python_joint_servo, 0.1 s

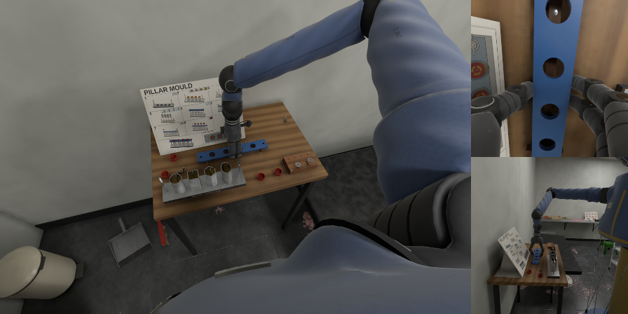R joints 95 41 -122 109 -61 -6 -18, 688 -249 29, 1 1 -100, -99 12 -1, 46, tips 0 -32 182, 15 37 183, -15 37 182. Torso joints 826. Head -22 53. Camera 125 -35 783, 55 -22 -81, -38 -92 0
arm.servo_j([1.653, 0.720, -2.132, 1.894, -1.059, -0.110, -0.321])
arm.gripper.move(0.046)
arm.move_thumb(0.000, -0.032, 0.182)
arm.move_index(0.015, 0.037, 0.183)
arm.move_middle(-0.015, 0.037, 0.182)
torso.move(0.826)
head.move(-0.390, 0.932)

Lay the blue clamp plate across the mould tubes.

arm.servo_j([1.653, 0.720, -2.132, 1.894, -1.060, -0.109, -0.321])
arm.gripper.move(0.031)
arm.move_thumb(0.000, -0.014, 0.178)
arm.move_index(0.015, 0.022, 0.180)
arm.move_middle(-0.015, 0.021, 0.180)
